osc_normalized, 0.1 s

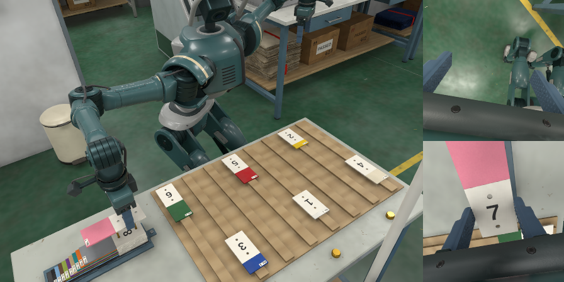R 139 -671 917, -1 -1 -100, -88 47 0, 55. L 273 359 1014, 1 1 -100, 1 -100 -1, 110. Base. Camera 609 -1002 1570, -40 66 -63, 88 48 -6

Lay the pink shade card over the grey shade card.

[-0.014, -0.010, -0.015, -0.002, 0.003, -0.007, 0.19, 0.000, 0.000, 0.000, 0.000, 0.000, 0.000, -1.00, 0.000, 0.000, 0.000]
